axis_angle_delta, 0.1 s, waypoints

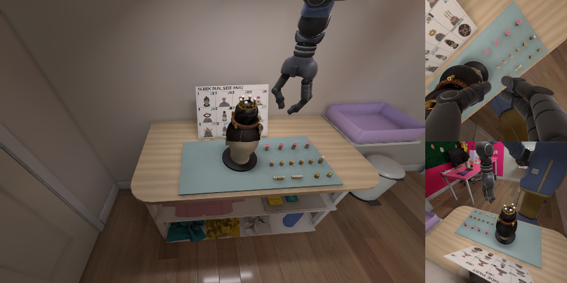R 754 -153 336, -1 -1 -100, -49 -87 1, 18, tips 0 -21 176, 15 19 178, -15 20 178. Base. Camera 139 12 658, 73 15 -66, 20 -98 0

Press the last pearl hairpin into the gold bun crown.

position: 1.2 -6.2 -5.2; rotation: -0.05 -0.07 -1.00 2.3; gripper: 1.8; thumb: 0.0 0.0 0.0; index: 0.0 0.0 0.0; middle: 0.0 0.0 0.0
base: 0.0 0.0 0.0
